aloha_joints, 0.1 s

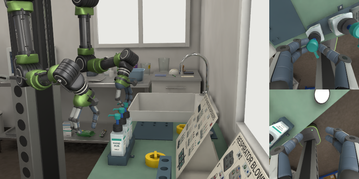R joints 18 -1 105 41 -104 95, 450 -270 224, 0 0 -100, -22 -98 0, 56, tips 0 -37 145, 12 36 146, -12 36 147. L joints -11 -9 114 35 -99 102, 389 110 221, 2 9 -100, -12 -99 -9, 19, tips 0 16 142, 12 -20 146, -12 -20 146. Torso joints 836. Base. Camera 1155 -1097 592, -49 85 -20, 87 50 -2
[-0.193, -0.160, 1.985, 0.610, -1.732, 1.772, 0.15, 0.000, 0.016, 0.142, 0.012, -0.020, 0.146, -0.012, -0.020, 0.146, 0.321, -0.019, 1.833, 0.717, -1.818, 1.653, 0.44, 0.000, -0.037, 0.145, 0.012, 0.036, 0.146, -0.012, 0.036, 0.147, 0.836, 0.000, 0.000, 0.000]

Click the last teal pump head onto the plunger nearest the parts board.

[-0.191, -0.160, 1.986, 0.612, -1.734, 1.772, 0.04, 0.000, 0.013, 0.141, 0.012, -0.017, 0.145, -0.012, -0.016, 0.145, 0.321, -0.019, 1.831, 0.717, -1.816, 1.652, 0.45, 0.000, -0.037, 0.145, 0.012, 0.036, 0.147, -0.012, 0.036, 0.146, 0.836, 0.000, 0.000, 0.000]
